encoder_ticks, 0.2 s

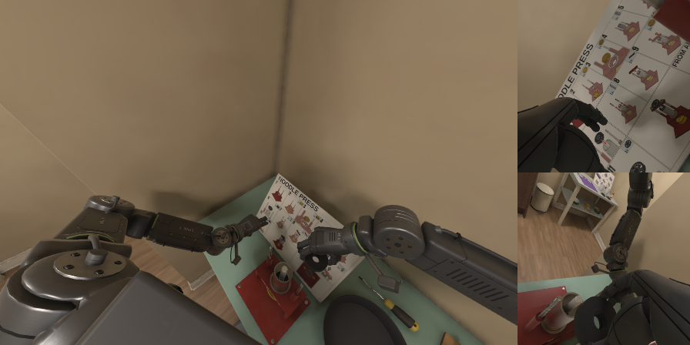R joints 64 45 -76 129 84 -62 -20, 334 -33 338, 0 0 -100, -14 99 0, 51, tips 13 8 104, 20 71 105, 5 71 105, -9 35 47, -18 35 42. L joints 34 59 -90 110 -46 -37 91, 441 181 146, 50 -2 -87, -71 57 -42, 69, tips 13 2 105, 20 -80 106, 5 -80 105, -8 -34 55, -18 -33 50. Torso joints 927. Base. Camera 128 34 800, 65 29 -70, 41 -91 0
2771,2565,1180,3521,3005,1341,1822,51,13,8,104,20,71,105,5,71,105,-9,35,47,-18,35,42,2436,2716,1023,3296,1520,1624,3082,69,13,2,105,20,-80,106,5,-80,105,-8,-34,55,-18,-33,50,927,0,0,2048

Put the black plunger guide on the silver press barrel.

2748,2437,1131,3472,2942,1345,1819,37,14,28,102,19,61,104,5,60,103,-9,36,47,-18,35,42,2436,2716,1023,3296,1519,1624,3082,69,13,2,105,20,-80,106,5,-81,105,-8,-34,55,-18,-33,49,927,0,0,2048
